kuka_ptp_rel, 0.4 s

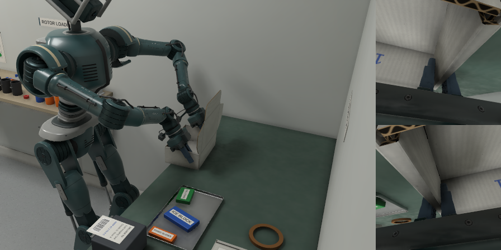R joints 73 2 -109 83 38 -69 97, 498 66 845, 57 5 -82, -6 100 1, 9. L joints 73 61 -109 111 28 -51 83, 484 288 849, 57 4 -82, -6 100 0, 13. Torso joints 445. Base. Camera 984 -1062 1592, -37 82 -44, 91 42 3

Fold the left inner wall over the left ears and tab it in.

R: PTP_REL {A1 -0.03, A2 -0.07, A3 -0.02, A4 -0.03, A5 -0.05, A6 -0.15, A7 0.12}
R: GRIP(7.5)
L: PTP_REL {A1 0.41, A2 0.43, A3 0.20, A4 0.71, A5 0.50, A6 -0.45, A7 -0.41}
L: GRIP(7.7)
